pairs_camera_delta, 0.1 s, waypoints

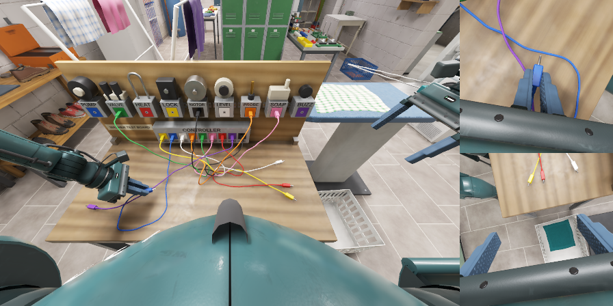R 403 -33 376, -43 61 66, -1 -74 68, 110. L -293 127 523, 47 46 76, 32 71 -63, 12. Base. Head 0 49. Camera 541, 0 -66 -75

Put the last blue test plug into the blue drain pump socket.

R: position x=+0 y=+0 z=+0 | L: position x=-19 y=-29 z=-10 rotation rx=+0.0 ry=-4.3 rz=-4.9 grip=-11 | base forward=+0 left=+0 turn_left=+0.0 | head pan=+0.4 tilt=-0.3
